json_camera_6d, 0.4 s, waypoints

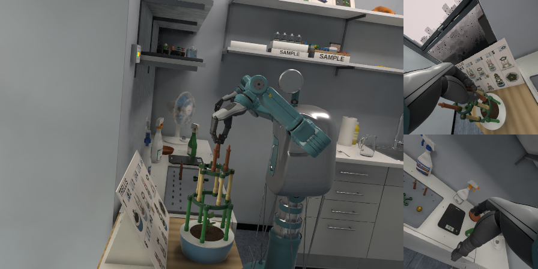R 147 -131 2008, -12 97 20, -99 -14 6, 96, tips 15 -12 123, 21 106 124, 4 106 125. L 61 19 1138, -14 97 22, 87 2 49, 3, tips 15 -37 125, 21 -57 125, 4 -54 124. Base. Camera 607, 12 -97 -20
{"right": {"position": [0.147, -0.131, 2.008], "rotation": [-0.084, 0.192, -0.978, -0.989, -0.136, 0.058], "gripper": 0.096, "thumb": [0.015, -0.012, 0.123], "index": [0.021, 0.106, 0.124], "middle": [0.004, 0.106, 0.125]}, "left": {"position": [0.061, 0.019, 1.138], "rotation": [-0.473, -0.260, 0.842, 0.870, 0.016, 0.494], "gripper": 0.003, "thumb": [0.015, -0.037, 0.125], "index": [0.021, -0.057, 0.125], "middle": [0.004, -0.054, 0.124]}, "base": [0.000, 0.000, 0.000]}

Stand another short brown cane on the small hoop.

{"right": {"position": [0.146, -0.131, 2.008], "rotation": [-0.084, 0.192, -0.978, -0.989, -0.136, 0.058], "gripper": 0.096, "thumb": [0.015, -0.012, 0.123], "index": [0.021, 0.106, 0.124], "middle": [0.004, 0.106, 0.125]}, "left": {"position": [0.082, 0.012, 1.071], "rotation": [-0.526, -0.256, 0.811, 0.838, 0.006, 0.546], "gripper": 0.000, "thumb": [0.015, -0.045, 0.123], "index": [0.021, -0.054, 0.124], "middle": [0.005, -0.050, 0.122]}, "base": [0.000, -0.001, 0.000]}
